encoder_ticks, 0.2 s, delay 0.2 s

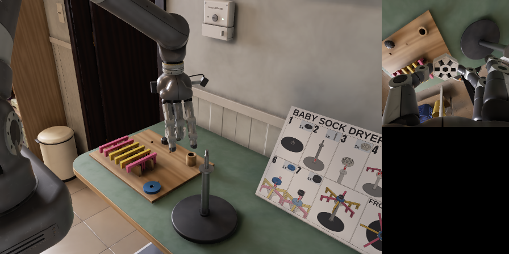R joints -57 44 -59 108 26 65 80, 567 100 1053, 0 -3 -100, -50 -86 2, 53, tips 0 -39 176, 30 98 175, 0 37 178, -30 102 173. Torso joints 876. Base. Camera -2 -524 1497, 63 62 -46, 70 -71 1
1405,2544,1379,3275,2346,2785,2961,53,0,-39,176,30,98,175,0,37,178,-30,102,173,876,0,0,2048

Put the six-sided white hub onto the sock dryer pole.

1455,2390,1347,3321,2182,2798,2736,38,0,-29,174,30,96,176,0,23,175,-30,100,174,876,0,0,2048
